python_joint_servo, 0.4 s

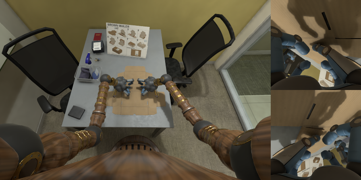R joints 55 21 -82 78 53 -58 -59, 646 -53 20, 21 57 -79, 27 75 61, 9, tips 0 6 176, 35 0 132, 0 34 132, -34 0 132. L joints -10 7 11 77 35 -73 -77, 647 69 14, 22 -57 -79, -27 74 -61, 13, tips 0 -2 177, 34 0 132, 0 -35 132, -34 0 132. Torso joints 530. Base. Head 1 62. Camera 96 0 1005, 47 1 -88, 2 -100 0
right.servo_j([0.964, 0.373, -1.431, 1.362, 0.923, -1.021, -1.024])
right.gripper.move(0.009)
right.move_thumb(0.000, 0.006, 0.176)
right.move_index(0.035, 0.000, 0.132)
right.move_middle(0.000, 0.034, 0.132)
right.move_ring(-0.034, 0.000, 0.132)
left.servo_j([-0.180, 0.128, 0.185, 1.350, 0.617, -1.274, -1.346])
left.gripper.move(0.013)
left.move_thumb(0.000, -0.002, 0.177)
left.move_index(0.034, 0.000, 0.132)
left.move_middle(0.000, -0.035, 0.132)
left.move_ring(-0.034, 0.000, 0.132)
torso.move(0.530)
base.move(0.000, 0.000, 0.000)
head.move(0.018, 1.084)

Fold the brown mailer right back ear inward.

right.servo_j([0.962, 0.373, -1.431, 1.362, 0.918, -1.020, -1.020])
right.gripper.move(0.020)
right.move_thumb(0.000, -0.006, 0.182)
right.move_middle(0.000, 0.035, 0.133)
left.servo_j([-0.146, 0.119, 0.202, 1.407, 0.608, -1.351, -1.355])
left.gripper.move(0.037)
left.move_thumb(0.000, 0.023, 0.188)
torso.move(0.529)
head.move(0.019, 1.084)
